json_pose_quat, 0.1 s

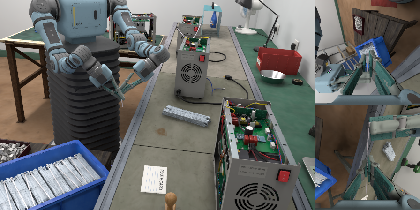R 560 -84 364, 37 54 -76, 28 71 65, 0. L 496 -30 365, -17 -76 -63, 38 54 -75, 7. Camera 1561 -694 908, -70 57 -44, 61 79 5
{"right": {"position": [0.560, -0.084, 0.364], "rotation": [0.132, 0.198, 0.916, 0.324], "gripper": 0.000}, "left": {"position": [0.496, -0.030, 0.365], "rotation": [0.005, 0.214, 0.877, -0.430], "gripper": 0.007}}

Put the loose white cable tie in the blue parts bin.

{"right": {"position": [0.560, -0.084, 0.343]}, "left": {"position": [0.496, -0.030, 0.343], "rotation": [0.005, 0.213, 0.877, -0.430], "gripper": 0.000}}
